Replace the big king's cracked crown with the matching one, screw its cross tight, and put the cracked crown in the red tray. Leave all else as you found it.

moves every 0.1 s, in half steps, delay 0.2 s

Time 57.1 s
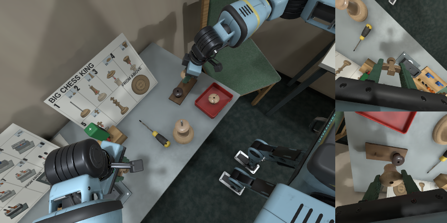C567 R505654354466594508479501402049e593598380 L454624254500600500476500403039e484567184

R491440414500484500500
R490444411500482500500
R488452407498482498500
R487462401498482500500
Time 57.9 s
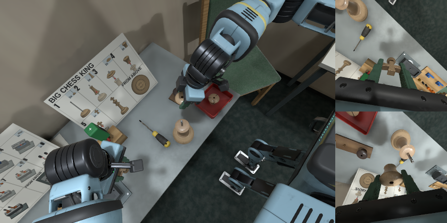C567 R499633312466594499506501400049e576586365 L454624254500600500476500403039e484567184

R495502452500492500500
R497502476
hold
hold
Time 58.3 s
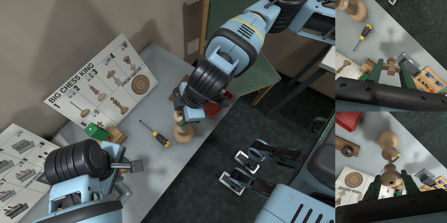C567 R497633298466594496514501401049e569586356 L454624254500600500476500403039e484567184

hold
R500510502
R500522502
R500524502
R500518500
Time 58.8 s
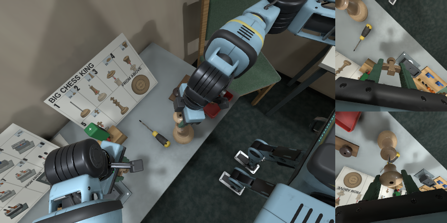C567 R497633298466594496514501401049e569587355 L454624254500600500476500403039e484567184

R500510500
hold
hold
hold
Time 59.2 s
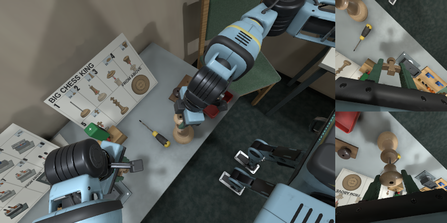C567 R497638298466594496514501401049e569589355 L454624254500600500476500403039e484567184

R500520500
R500540500
R500548500
R500540500
R500532500
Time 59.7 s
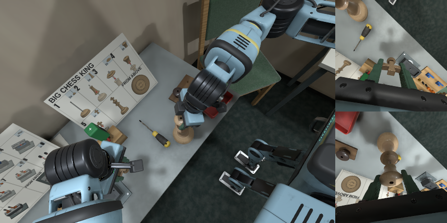C567 R497641298466594496514501401049e569591355 L454624254500600500476500403039e484567184

R500522500
R500512498
hold
hold
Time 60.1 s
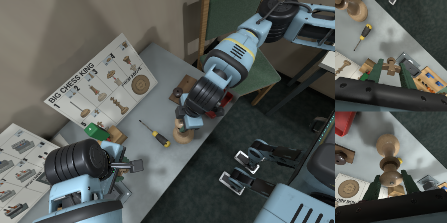C567 R497649298466594496514501401049e569595355 L454624254500600500476500403039e484567184

R500502500500500500523
hold
hold
hold
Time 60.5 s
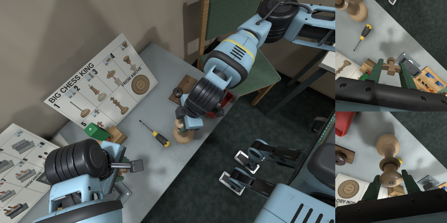C567 R497650298466594496514501401059e569595355 L454624254500600500476500403039e484567184

hold
hold
R500478500
R500452502 L502500502
R502426504500506500500 L516502514
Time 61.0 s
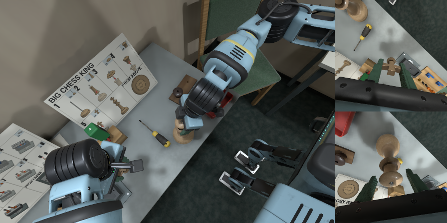C567 R497650298466594496514501401072e569595355 L454624254500600500476500403039e484567184

R509416509500510500500 L533504531e494496517
R534434533498514500500 L552506549e491492527
R559466558498516500500 L565510561e488486541
R574488574500518500500 L572510569
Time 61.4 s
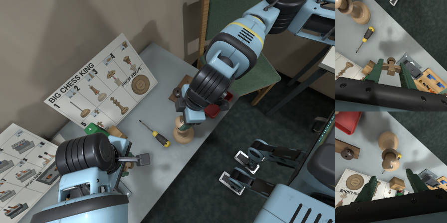C567 R499634299465594498509501400072e569587356 L458625259500600500477500403039e483566186

R577498576500518500500 L574510571
R576502574500516498500 L574510569
R578502574500516498500 L574510569
R576502574500516498500 L574510569e494486573
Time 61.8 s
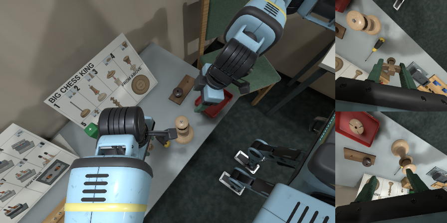C567 R515631315465594502496500400072e581585370 L474627274500600499476499403039e481562197

R576502574500516500500 L572510569
R574502571500516500500 L567514565
R567502565500516498500 L563514560
R552502551500512498500 L549510547
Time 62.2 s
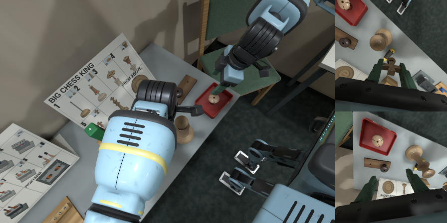C567 R529631328465594505485500401072e598585384 L487629287500600499476499403039e480558213

R536500534500508498500 L532506533e500506534
R518500516 L516504514e496516519
hold
hold
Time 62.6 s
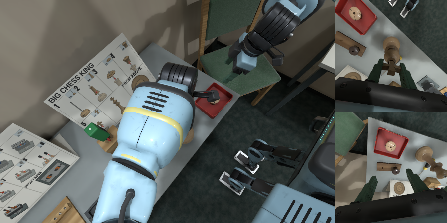C567 R542632340467594508476500403072e612586391 L499631298500600500476500403039e481556226

hold
L494512497
L489522495
L491524495
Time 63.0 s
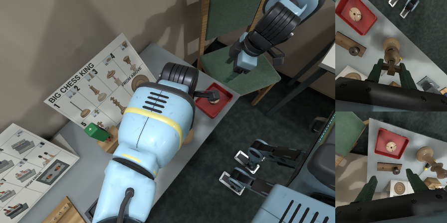C567 R542632340467594508476500403072e613586391 L499631298500600500476500403039e481557226

L496516496
L500514498
L500512500
L500508500
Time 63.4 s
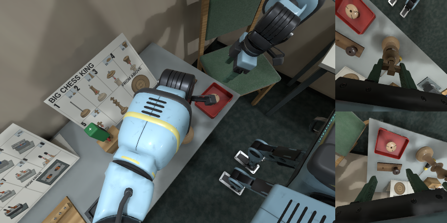C567 R542632340467594508476500403072e613586391 L497636297500600500476500403039e480559226

hold
hold
L500504500500544500500
L500504500500588500500e494516497
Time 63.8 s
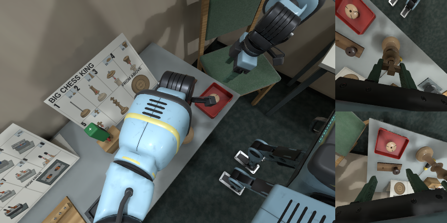C567 R542632340467594508476500403072e613586391 L497637297500600500476500403039e480560226

L500504502498606500500
L500504502498606500500
L500504502500608500500e494516499
L500504502498608500500
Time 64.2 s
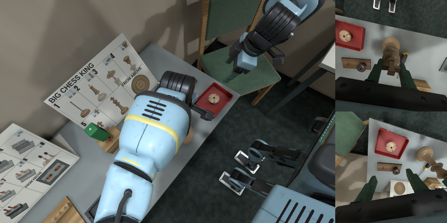C567 R542632340467594508476500403072e613586391 L497637297500600500426500433039e479562226

L502504502498606500500
L502502502498606500500e496514498
L502502502498608500500
L502502502498608498500
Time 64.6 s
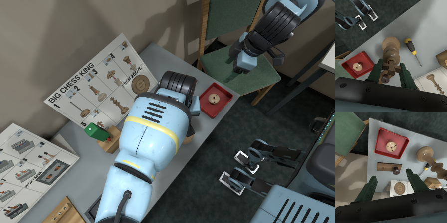C567 R542632340467594508476500403072e612586391 L497637297500600500400500496039e478564225

L502500502498608500500e496512500
L502500502498606500500
L502500500498606500500e496514498
L502498500498608500500
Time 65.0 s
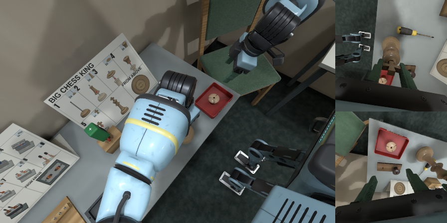C567 R542632340467594508476500403072e613586391 L497637297500600500433500575039e477567225

L502498500498606500500
L502496500498600500500e498510502
L502496500498562500500
hold
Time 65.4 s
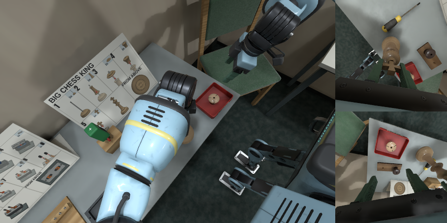C567 R542632340467594508476500403072e613586391 L498637297500600501506500600039e477569225

hold
L500496500498500500500
hold
hold
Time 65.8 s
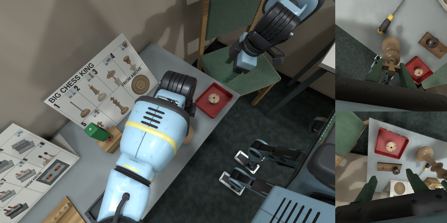C567 R542632340467594508476500403072e613586391 L498637297500600500524500597039e476570224

L500498500500500500515
L500500500500494500512
L500504500498456500500
L500504500498416500500
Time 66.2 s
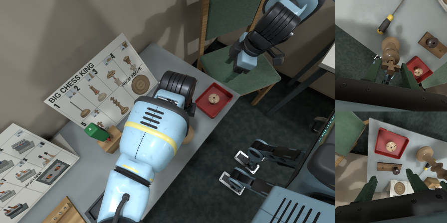C567 R542632340467594508476500403072e613586391 L497637297500600501524499597048e476570224

L500500500500398500500e502492502
L500500498500394500500
L500500498500394500500e502494502
L500500500500394502500
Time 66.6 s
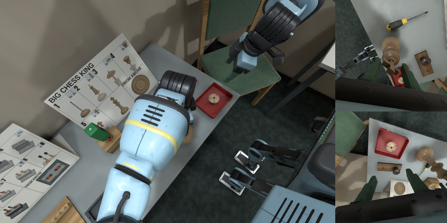C567 R542632340467594508476500403072e613586391 L498637297500600500464500593051e477569225

L500502500500394500500
L500500500500394500500e502492502
L498500500500394500500
L500500500500394500500
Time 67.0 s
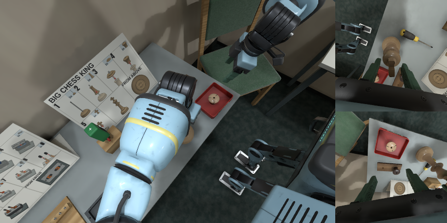C567 R542632340467594508476500403072e613586391 L497637297500600500409500541051e478566225

L500498500500394500500e504486502
L500500498500394500500
L500502500500394502500e502492502
L500500500500394502500
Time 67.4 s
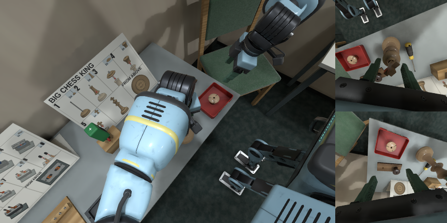C567 R542632340467594508476500403072e613586391 L498637297500600500407500464051e478564225

L500500500500396500500
L500498500500402500500e504488502
L500500500500438500500
hold
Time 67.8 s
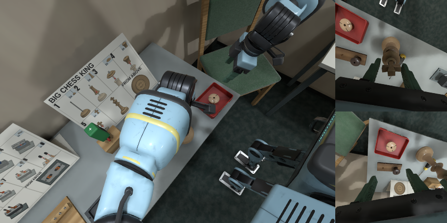C567 R542632340467594508476500403072e613586391 L497637297500600500459500409051e479561226

L500500500500496500500
L500500500500500500473
hold
hold
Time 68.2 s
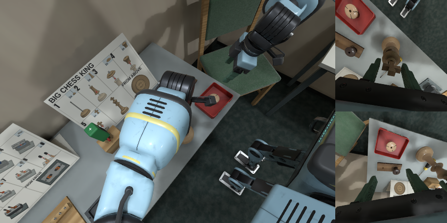C567 R542632340467594508476500403072e613586391 L498637297500600500477500403051e480560226

L500500500
L500500500500508500500
L500500500500546500500
L500500500500588500500
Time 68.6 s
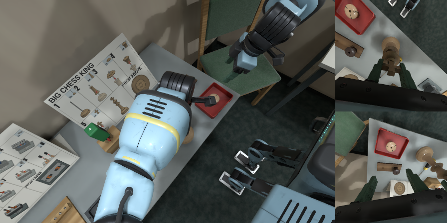C567 R542632340467594508476500403072e613586391 L497637297500600500476500403039e480560226

L500500502500608500500e492518497
L500500502500612500500
L500500502500614498500
L500500502500614498500e496514496
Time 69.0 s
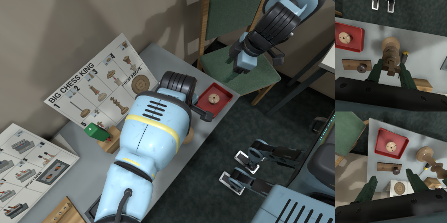C567 R542632340467594508476500403072e613586391 L497637297500600500423500436039e479562226

L502500502500612498500
L502500502500612498500e496516500
L502500502498612498500
L502500502498614498500e496514500
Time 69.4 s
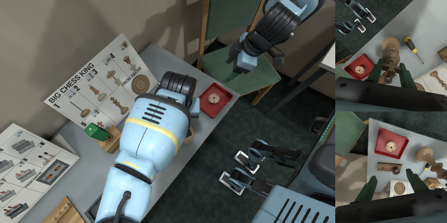C567 R542632340467594508476500403072e613586391 L497637297500600500401499515039e478565225

L502500502498612498500
L502500500498612498500e496516500
L502500500498612498500
L502500500498610498500
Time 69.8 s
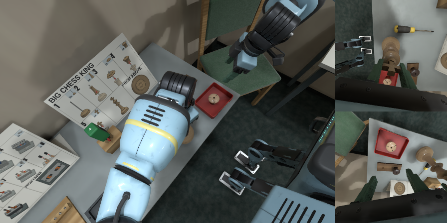C567 R542632340467594508476500403072e613586391 L497637297500600501437499577039e477568225

L502500502498588500500
L502500502498558500500e498508502
L502500500498534500500
L500500500498516500514
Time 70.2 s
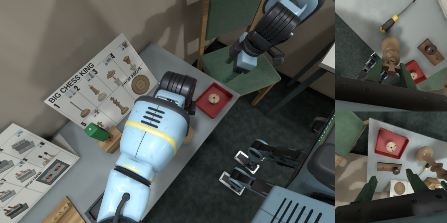C567 R542632340467594508476500403072e613586391 L497637297500600501512499599039e477569224

L500500500498506500512
hold
hold
L500500500500492500500
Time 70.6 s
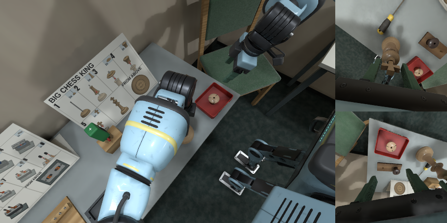C567 R542632340467594508476500403072e613586391 L497637297500600500524500597051e477571225

L500500500500456500500
L500500500500418500500e502492502
L500500500500398500500
L500500498500396500500e502492500
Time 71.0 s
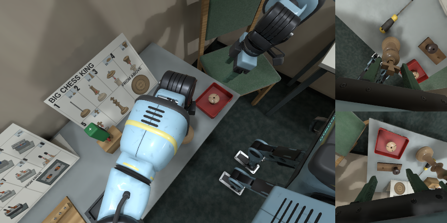C567 R542632340467594508476500403072e613586391 L497637297500600500502500600051e477570225

L500500498500394502500
L500500500500394502500e502492502
L500500500500394500500
L500500500502396500500
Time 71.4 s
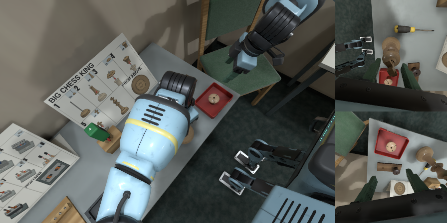C567 R542632340467594508476500403072e613586391 L497637297500600500431500572051e477568225

L500500500500396500500e502490500
L500500500500396500500
L500500500500394500500e502492502
L500498500500394502500
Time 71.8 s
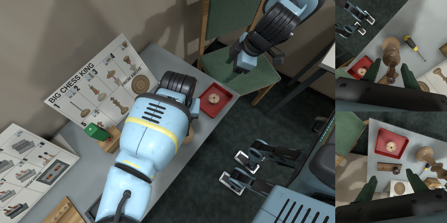C567 R542632340467594508476500403072e613585391 L497638297500600500400500503051e478565225

L500502498500394500500e502490502
L500500500502394500500
L498500500500394500500e504488502
L500500500500402500500
